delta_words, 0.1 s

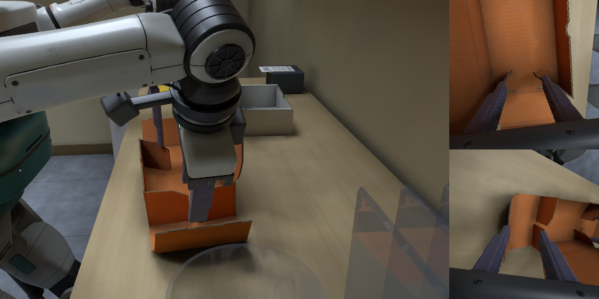R -40 282 472, -11 88 47, -20 -48 86, 50. L -95 325 768, 4 99 -11, -97 1 -25, 61. Base. Camera 401, 0 41 91, 100 0 0

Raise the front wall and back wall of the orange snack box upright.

R right 5 down 8 near 24 tipnear 1 L left 7 down 16 away 3 tipaway 1 cw 1 tipleft 1 open 1 B500500500
